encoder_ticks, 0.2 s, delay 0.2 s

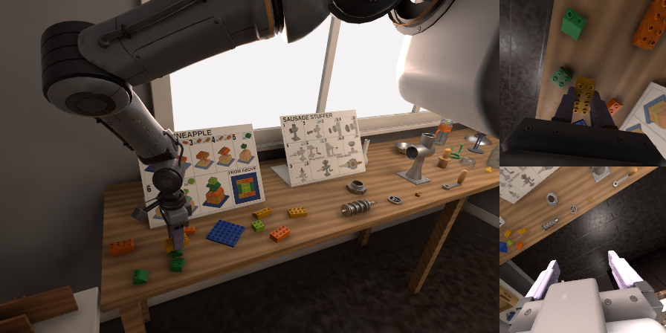R joints -25 134 32 114 -71 35 142, 428 -345 544, 0 0 -100, 0 -100 0, 94. L joints 10 71 -53 85 -47 -16 27, 289 514 54, 0 0 -100, 89 46 0, 30. Torso joints 699. Base. Camera -302 386 595, 88 -10 -46, -9 -99 5
1769,3568,2410,3348,1236,2443,3659,94,2163,2853,1449,3020,1511,1869,2358,30,699,0,0,2048

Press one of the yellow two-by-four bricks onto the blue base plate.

1769,3568,2410,3348,1236,2443,3659,94,2205,2743,1486,3037,1421,1750,2620,0,699,0,0,2048
